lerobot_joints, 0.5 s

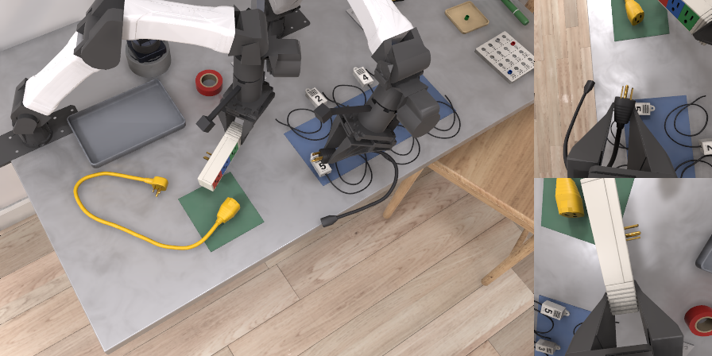R joints 61 43 59 79 97 -59, 316 43 65, 10 -8 -99, -86 -50 -4, 32. L joints 3 32 74 70 65 76, 469 166 112, 5 -42 -91, -95 27 -18, 26. Camera 834 -274 1025, -37 29 -88, 54 84 6
{"right_j1.pos": 61.1, "right_j2.pos": 43.1, "right_j3.pos": 59.5, "right_j4.pos": 78.7, "right_j5.pos": 97.1, "right_j6.pos": -59.0, "right_grip.pos": 42, "left_j1.pos": 3.3, "left_j2.pos": 31.5, "left_j3.pos": 73.8, "left_j4.pos": 70.2, "left_j5.pos": 65.3, "left_j6.pos": 76.1, "left_grip.pos": 35}

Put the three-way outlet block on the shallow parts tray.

{"right_j1.pos": 63.6, "right_j2.pos": 45.3, "right_j3.pos": 55.8, "right_j4.pos": 78.4, "right_j5.pos": 103.6, "right_j6.pos": -75.9, "right_grip.pos": 29, "left_j1.pos": 3.3, "left_j2.pos": 31.5, "left_j3.pos": 73.8, "left_j4.pos": 70.2, "left_j5.pos": 65.3, "left_j6.pos": 76.1, "left_grip.pos": 21}
